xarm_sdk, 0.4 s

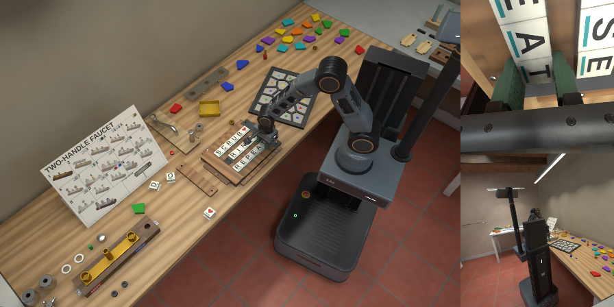R 135 -372 31, -1 -1 -100, -24 -97 1, 33. Base. Camera 1100 3 1419, -50 -28 -82, -48 88 -1
arm.set_servo_cartesian([134.9, -372.3, 31.3, 179.5, 0.4, -13.9])
arm.set_gripper_position(298)
base.move(0.0, 0.0, 0.0)

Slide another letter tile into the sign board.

arm.set_servo_cartesian([135.6, -372.6, 32.0, 179.5, 0.3, -13.9])
arm.set_gripper_position(417)
